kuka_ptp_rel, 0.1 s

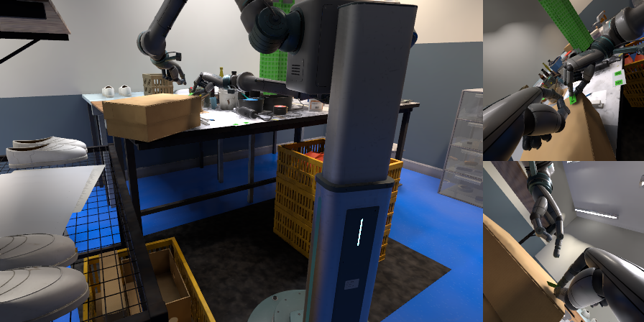R joints 46 -13 116 65 -131 -12 -14, 519 379 950, 37 67 -64, 19 62 76, 0, tips 16 42 123, 17 52 120, 7 33 71, -8 28 64, -17 31 56. L joints 153 21 -50 111 -120 70 24, 439 458 970, 23 -10 -97, -88 41 -25, 0, tips 33 -78 94, 29 -110 116, 5 -29 74, -8 -26 69, -19 -28 65. Torso joints 806. Camera -800 504 1083, 92 -23 -32, -24 -97 1

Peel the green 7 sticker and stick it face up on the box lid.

R: PTP_REL {A1 0.05, A2 0.06, A3 -0.30, A4 -0.21, A5 0.13, A6 0.41, A7 -0.14}
R: GRIP(0.5)
